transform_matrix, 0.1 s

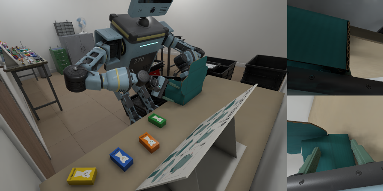R 478 -127 78, 58 64 -50, 0 -62 -79, 70. L 465 124 22, 58 0 -82, -1 100 0, 9. Base. Camera 870 -717 478, -64 58 -50, 69 72 -5
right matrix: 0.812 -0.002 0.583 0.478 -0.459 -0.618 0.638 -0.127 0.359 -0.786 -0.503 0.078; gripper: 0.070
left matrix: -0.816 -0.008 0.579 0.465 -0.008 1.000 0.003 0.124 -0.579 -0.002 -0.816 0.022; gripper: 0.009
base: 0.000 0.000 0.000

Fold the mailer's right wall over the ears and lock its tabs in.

right matrix: 0.813 -0.003 0.582 0.484 -0.449 -0.639 0.624 -0.106 0.370 -0.769 -0.521 0.082
left matrix: -0.811 0.005 0.585 0.464 -0.002 1.000 -0.011 0.123 -0.585 -0.010 -0.811 0.020; gripper: 0.001
